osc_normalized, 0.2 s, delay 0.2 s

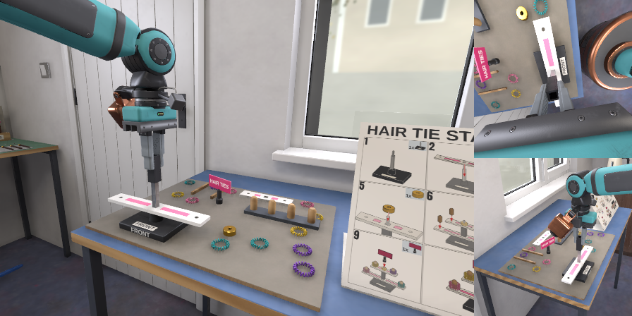R 545 -176 920, 0 0 -100, -100 6 0, 19. Camera 124 -531 1059, 91 35 -23, 36 -93 3

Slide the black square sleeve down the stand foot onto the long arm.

[0.000, -0.002, -0.120, 0.013, 0.002, -0.014, 1.00]
